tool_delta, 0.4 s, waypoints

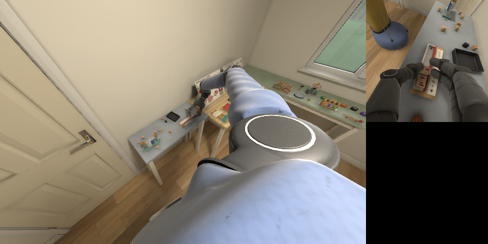R 89 869 831, -51 67 -53, -82 -19 55, 13, tips 0 -19 176, 15 14 177, -15 19 178. Base. Head -43 49. Camera 935, 0 76 65, 100 0 0

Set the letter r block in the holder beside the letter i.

R489497510500500500487t500503499i500500500m500495499 B500500500 E500500
